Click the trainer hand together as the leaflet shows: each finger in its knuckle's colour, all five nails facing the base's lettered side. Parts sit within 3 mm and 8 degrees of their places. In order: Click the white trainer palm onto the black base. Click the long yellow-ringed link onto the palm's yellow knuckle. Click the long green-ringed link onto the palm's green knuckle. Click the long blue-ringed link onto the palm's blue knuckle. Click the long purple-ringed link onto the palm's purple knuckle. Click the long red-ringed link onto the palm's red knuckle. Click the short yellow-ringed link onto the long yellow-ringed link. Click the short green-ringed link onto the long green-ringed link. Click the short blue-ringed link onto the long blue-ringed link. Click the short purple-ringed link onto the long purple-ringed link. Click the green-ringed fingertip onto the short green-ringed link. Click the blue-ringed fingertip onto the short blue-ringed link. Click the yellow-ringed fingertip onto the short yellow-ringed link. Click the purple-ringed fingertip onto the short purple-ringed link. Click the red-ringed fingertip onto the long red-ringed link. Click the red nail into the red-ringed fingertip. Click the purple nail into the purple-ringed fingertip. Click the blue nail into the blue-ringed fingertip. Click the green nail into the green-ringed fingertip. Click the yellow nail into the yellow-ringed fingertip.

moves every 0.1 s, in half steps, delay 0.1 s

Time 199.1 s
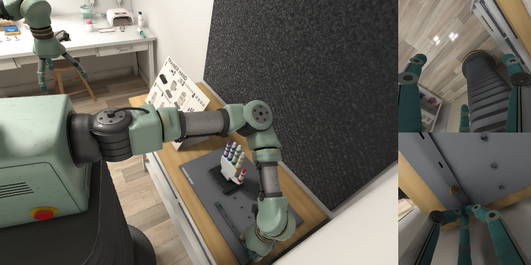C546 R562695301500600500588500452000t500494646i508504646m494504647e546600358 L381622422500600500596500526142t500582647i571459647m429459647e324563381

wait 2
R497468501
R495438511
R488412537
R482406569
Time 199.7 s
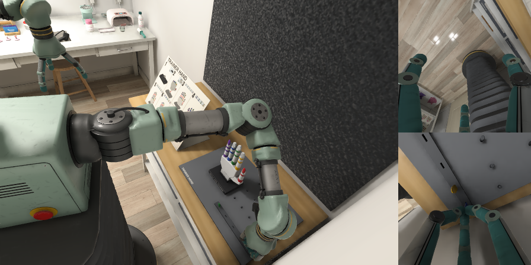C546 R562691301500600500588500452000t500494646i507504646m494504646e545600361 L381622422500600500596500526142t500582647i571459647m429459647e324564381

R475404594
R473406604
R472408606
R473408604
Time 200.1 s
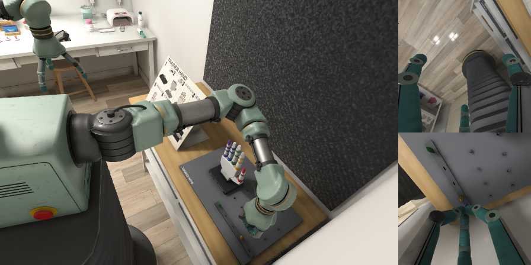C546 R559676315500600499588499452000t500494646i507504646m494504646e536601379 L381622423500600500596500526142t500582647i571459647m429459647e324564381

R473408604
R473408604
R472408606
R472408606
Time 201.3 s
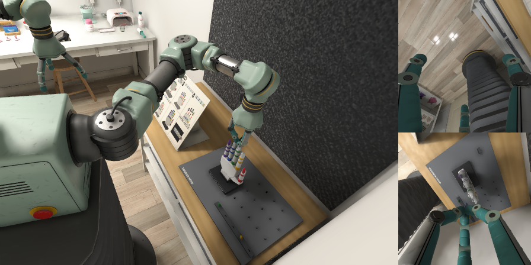C546 R546632369500600500588500452000t500494646i507504646m494504646e493582413 L381622422500600500596500526142t500582647i571459647m429459647e324563381

R495540511t500508495i489494493m512493492
Rt500508496i490494494m511494493
hold
hold
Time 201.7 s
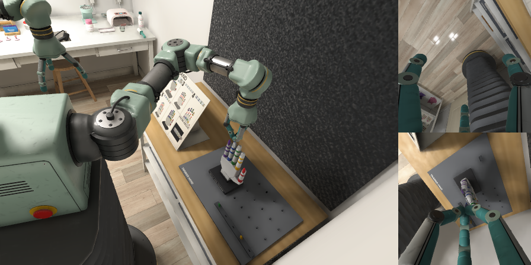C546 R545637375500600500588500452000t500493646i508504646m494504646e489587415 L381622422500600500596500526142t500582647i571459647m429459647e324563381

hold
hold
R498498499
R499502497
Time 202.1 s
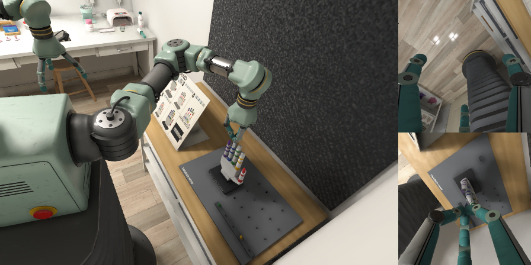C546 R544637375500600500588500452000t500493646i508504646m493504646e489587415 L381622422500600500596500526142t500582647i571459647m429459647e324563381

R499504497
R499508497
R501508498
R502510501
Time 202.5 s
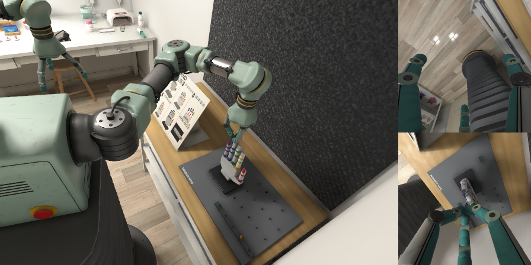C546 R545638375500600500588500452000t500493646i508504646m493504646e489588416 L381622422500600500596500526142t500582647i571459647m429459647e324563381

R504510500
R504510500
R503510499
R501510498
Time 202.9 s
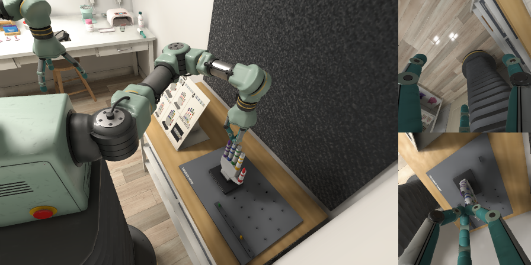C546 R545640376500600500588500452000t500493646i508504646m493504646e490590416 L381622422500600500596500526142t500582647i571459647m429459647e324563381

R499510497
R499510497
R498510499
hold
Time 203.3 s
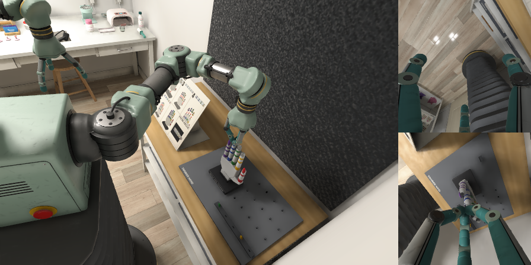C546 R546642376500600500588500452000t500493646i508504646m493504646e490593416 L381622422500600500596500526142t500582647i571459647m429459647e324563381

hold
R499496497t500510494i487493492m513492491
hold
hold
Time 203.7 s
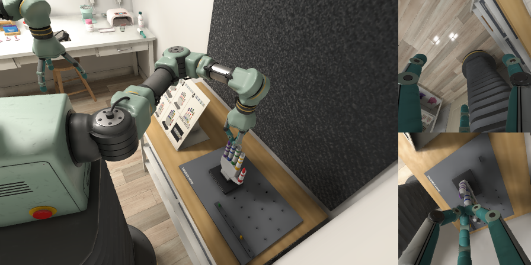C546 R545643376500600500588500452000t500493646i508504646m494504646e490593416 L381622422500600500596500526142t500582647i571459647m429459647e324563381

hold
hold
hold
R497500498
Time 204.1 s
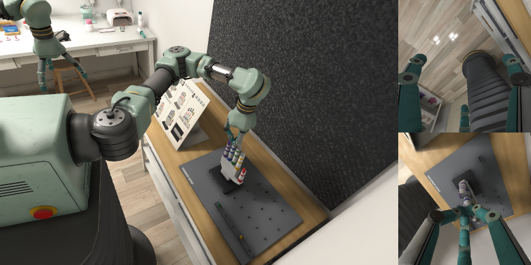C546 R546643376500600500588500452000t500494646i508504646m494504646e490593416 L381622422500600500596500526142t500582647i571459647m429459647e324563381

R498504496t500508496i490494494m511493493
R498510496
R498512496t500509495i488493493m512492492
R499516497t500510495i487493492m514492491
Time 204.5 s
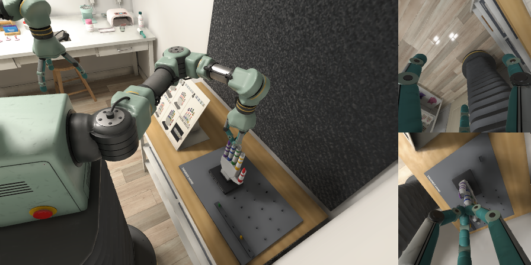C546 R545643376500600500588500452000t500493646i508504646m494503646e490594416 L381622422500600500596500526142t500582647i571459647m429459647e324563381

R499520497t500512494i485492491m515491490
R501524498
R499526497i485492491
R501498498
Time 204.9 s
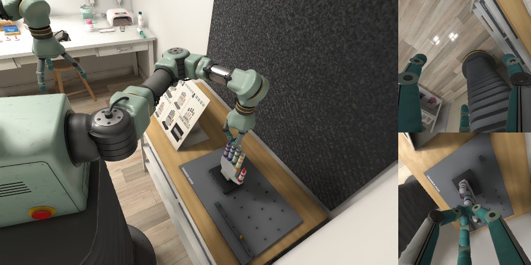C546 R545644376501600500588499452000t500494646i507504645m494503646e490595416 L381622422500600500596500526142t500582647i571459647m429459647e324563381

hold
hold
hold
hold
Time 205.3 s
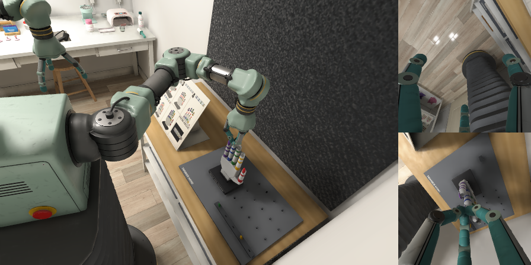C546 R546644376500600500588500452000t500494646i507504645m494503646e490594416 L381622422500600500596500526142t500582647i571459647m429459647e324563381

hold
R498500499t500507496i490494494m510495494
Rt500501499i498499499m502499499
R498498499t500499500i501501500m499500500
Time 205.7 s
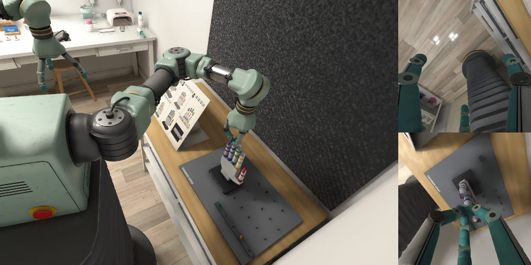C546 R545643376500600500588500452000t500494646i508504646m494503646e490594416 L381622422500600500596500526142t500582647i571459647m429459647e324563381

Rt500498500i502501500m498501500
R499496497t500497500i503502500m497502500
R498492496t500493500i505503500m494504500
R498470489t500489500i511506500m491506500
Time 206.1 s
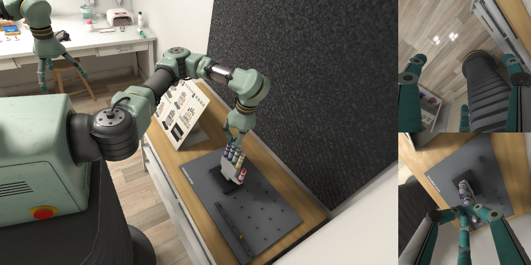C546 R546643376500600500588500452005t500490646i510506646m491505646e490594416 L381622422500600500596500526142t500582647i571459647m429459647e324563381

R494450477i507504500
R489450443i504502501
R482470410m498501500
R478512391
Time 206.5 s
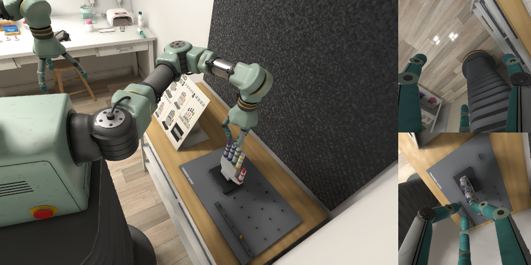C546 R545637371500600500588500452024t500480646i518510646m483510646e491588415 L381622422500600500596500526142t500582647i571459647m429459647e324563381

R478548393
R481582412e547552483
R485602431e539570484 Le502502501
R486614448e525584487
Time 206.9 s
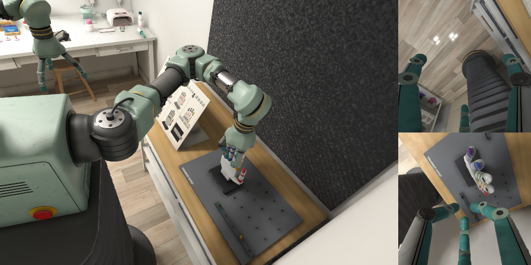C546 R541646354500600500588500452024t500480646i517510647m483510646e501589411 L381622422500600500596500526142t500582647i571459647m429459647e324563381

R488620456e519596486
R489622457e515596484
R491624459
R493622460
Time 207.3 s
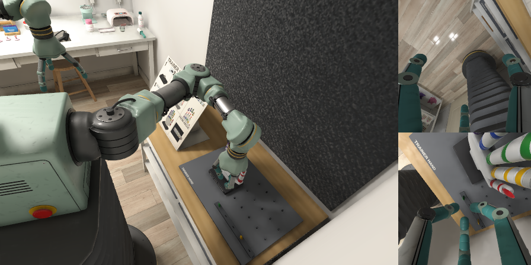C546 R540667347500600500588500452024t500480646i517510647m483510646e506603408 L381622422500600500596500526142t500582647i571459647m429459647e324563381

R492616461
R493602467
R493582474
R495550485
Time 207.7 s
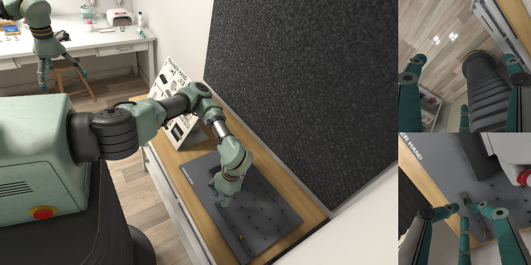C546 R539686341500600500588500452024t500480646i517510647m483510646e508619403 L381622422500600500596500526142t500582647i571459647m429459647e324563381

hold
hold
hold
R498506496t500503500i496498500m503498500
R498516496t500504500m504498500
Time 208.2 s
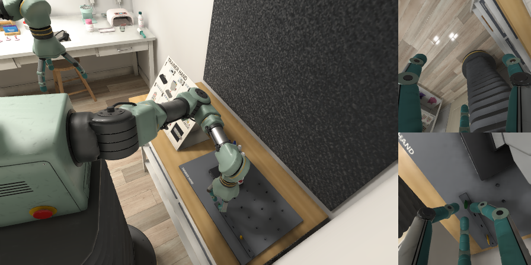C546 R538691340500600500588500452024t500480646i517510647m483510646e507624401 L381622422500600500596500526142t500582647i571459647m429459647e324563381

R498522496t500504500i495497500
R498522499t500504500i495497500m504498500
Rt500504500i495497500m504498500
R498506499t500504500i495497499m504498500
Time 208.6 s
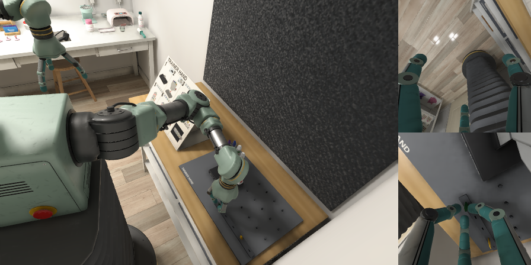C546 R538694340500600500588500452015t500485646i513507647m486508646e507627401 L381622422500600500596500526142t500582647i571459647m429459647e324563381

Rt500504500i495497499m504498500
Rt500504500i495497500m504498500
Rt500504500m504497500
Rt500504500i501500500m504497500
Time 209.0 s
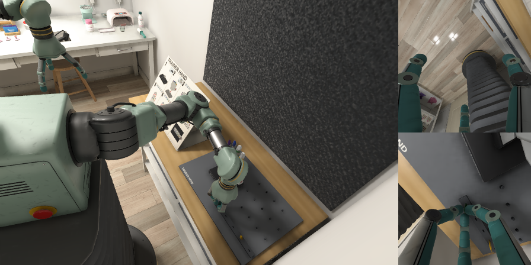C546 R538695340500600500588500452004t500489646i508505647m491506647e506628401 L381622422500600500596500526142t500582647i571459647m429459647e324563381

Rt500501499i496498498m503498498
Rt500506497i490494494m509495495
Rt500508495i486492491m512494492
Ri487493492
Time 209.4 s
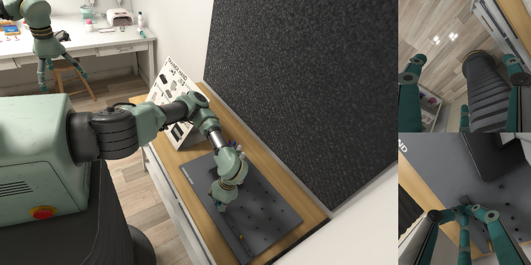C546 R538695340500600500588500452001t500491646i507504647m492504647e506628401 L381622422500600500596500526142t500582647i571459647m429459647e324563381

hold
hold
R499466497
R500432500
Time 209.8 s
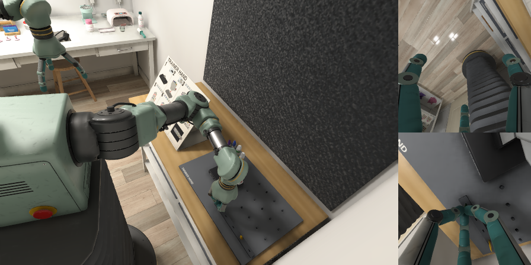C546 R538695340500600500588500452000t500492646i506503646m493504646e506628401 L381622422500600500596500526142t500582647i571459647m429459647e324563381

R502394508
R504376519
R508366531t500509495i486492491m512495492
R513362539t500510494i485491490m514494491
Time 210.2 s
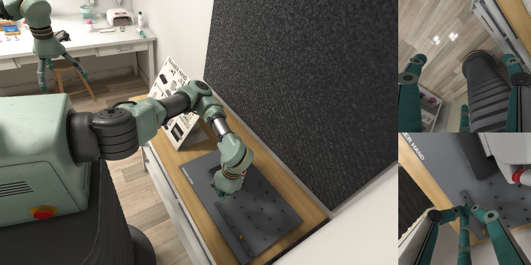C546 R539679342500600500588500452000t500492646i506503646m493504646e508617403 L381622422500600500596500526142t500582647i571459647m429459647e324563381

R515364547t500511494i483491489m515493490
R517364551e470402528
R518366554e462404526 Le503506502
R519366555m515494490e459404523
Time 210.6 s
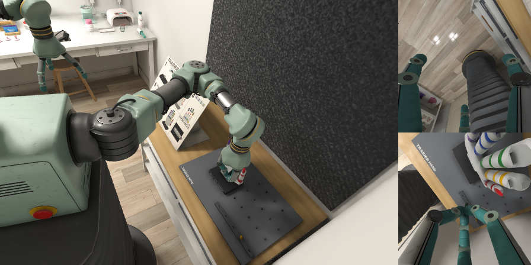C546 R542656351500600500588500452000t500492645i506503646m493503646e505601408 L381622422500600500596500526142t500582647i571459647m429459647e324563381

R521372563
R523388572
R523428575
R522466569
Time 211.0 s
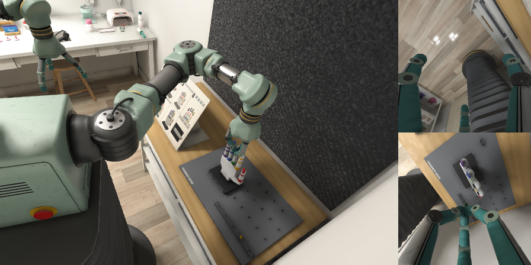C546 R545636362500600500588500452000t500492645i506503646m493503645e499586411 L381622422500600500596500526142t500582647i571459647m429459647e324564381

R515494547
R508502524t500507497i488493493m511498495
hold
Rt500507496i488493492
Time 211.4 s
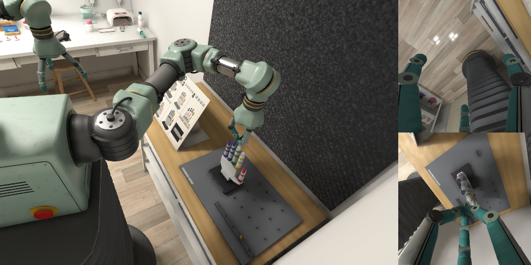C546 R548635370500600500588500452000t500492646i507504647m493504646e495585413 L381622423500600500596500526142t500582647i571459647m429459647e324564381

R498496496i487492492m511497494
hold
hold
hold
R498500496
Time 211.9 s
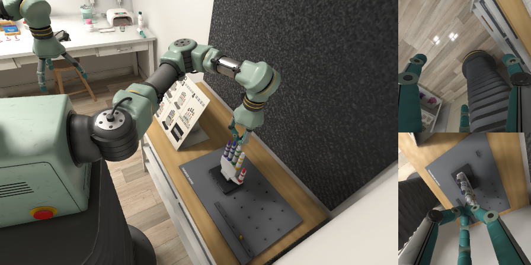C546 R548634370500600500588500452000t500492646i507504647m493504646e495585413 L381622422500600500596500526142t500582647i571459647m429459647e324564381

R499504494
R499506494
R499508497
R501510498
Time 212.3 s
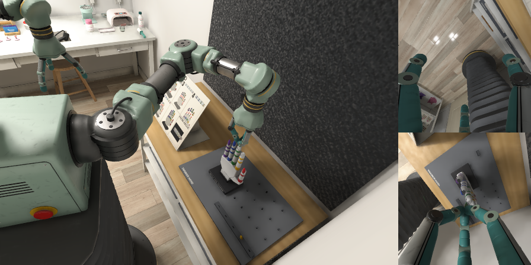C546 R548636369500600500588500452000t500492646i507504647m493504646e495586413 L381622422500600500596500526142t500582647i571459647m429459647e324564381

R502512501
R504510500
R504508500
R503508499
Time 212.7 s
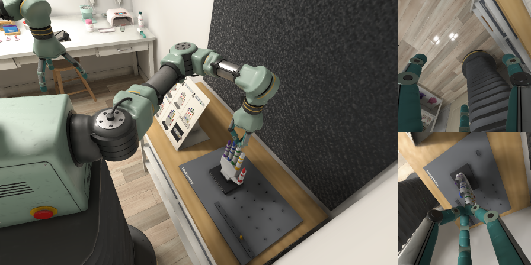C546 R549638370500600500588500452000t500492646i507504647m493504646e495588413 L381622422500600500596500526142t500582647i571459647m429459647e324564381

R501510498
R499512497
R499512497
R499508497t501506497i486492491m511498495
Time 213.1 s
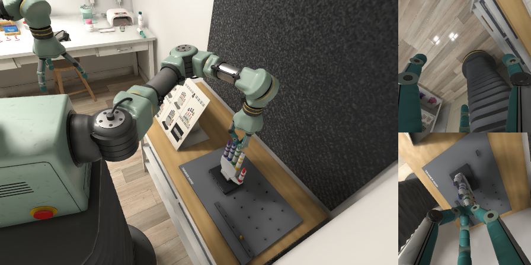C546 R549640370500600500588500452000t500492646i507504647m493504646e496590413 L381622422500600500596500526142t500582647i571459647m429459647e324564381

hold
R499496497t501508496i484491489m513497493
Rt501508496
Rt501508496
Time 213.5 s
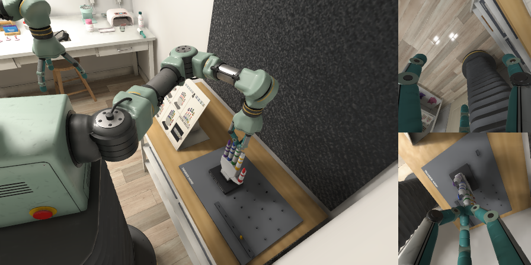C546 R549640370500600500588500452000t500492646i507503647m493504646e496591413 L381622422500600500596500526142t500582647i571459647m429459647e324564381

Rt501508496
hold
hold
R497500498t501506497i486492491m510498495
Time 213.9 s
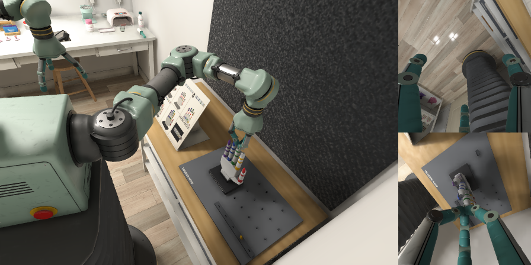C546 R549640370500600500588500452000t500492646i507503647m493504646e496591413 L381622422500600500596500526142t500582647i571459647m429459647e324564381

R498506499t501506497
R498510499t501506497
R499514497t501508496i484491490m512497494
R498516496t501509495i484491489m514496492
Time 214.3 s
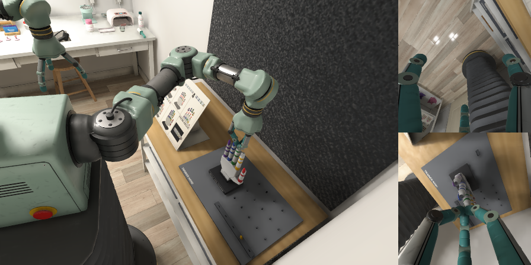C546 R549641370500600500588500452000t500492646i507503646m493504646e496591413 L381622422500600500596500526142t500582647i571459647m429459647e324564381

R499520497t501510494i482490488m515496491
R498524499t501510494
R498528499i483491489m514492490
R501498498i484491490
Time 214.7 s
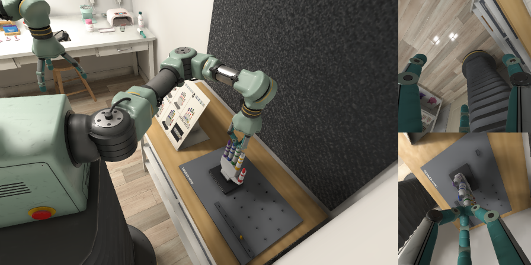C546 R549641370501600500588499452000t500492645i506503645m493504645e496593413 L381622422500600500596500526142t500582647i571459647m429459647e324564381

hold
hold
hold
hold
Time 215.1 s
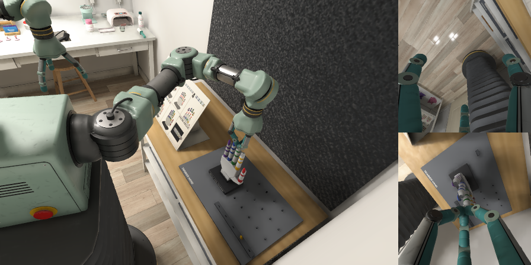C546 R549641370500600500588500452000t500492645i507503646m493503645e496592413 L381622423500600500596500526142t500582647i571459647m429459647e324564381

hold
R497500498t500506497i489494494m509495495
R498498499t500501499i498499499m502499499
Rt500499500i501500500m499501500
